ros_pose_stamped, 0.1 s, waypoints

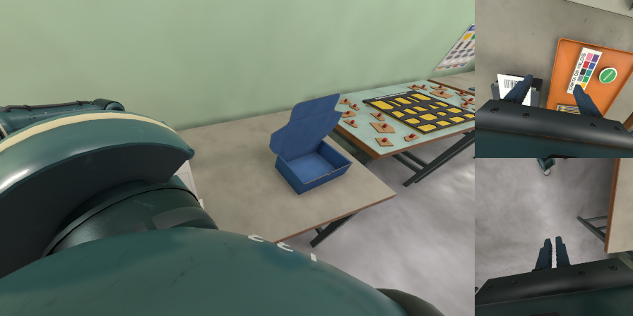R 427 -266 262, 0 0 -100, 35 94 0, 9. L 84 607 118, 0 0 -100, -90 44 0, 80. Base. Head 48 46. Camera 83 60 557, 47 51 -72, 74 -67 0
right_pose: {position: {x: 0.4269, y: -0.2663, z: 0.2619}, orientation: {x: -0.175, y: -0.985, z: 0.000, w: 0.000}}
right_gripper: {position: 0.0092}
left_pose: {position: {x: 0.0843, y: 0.6068, z: 0.1182}, orientation: {x: 0.529, y: -0.848, z: -0.001, w: 0.002}}
left_gripper: {position: 0.0803}
base: {forward: 0.0000, left: 0.0000, turn_left: 0.000}
head: {pan: 0.836, tilt: 0.804}

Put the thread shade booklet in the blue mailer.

right_pose: {position: {x: 0.4274, y: -0.2662, z: 0.2620}, orientation: {x: -0.175, y: -0.985, z: 0.000, w: 0.000}}
right_gripper: {position: 0.0089}
left_pose: {position: {x: 0.0436, y: 0.6345, z: 0.1051}, orientation: {x: 0.526, y: -0.851, z: -0.002, w: 0.001}}
base: {forward: 0.0004, left: -0.0001, turn_left: 0.000}
head: {pan: 0.833, tilt: 0.804}
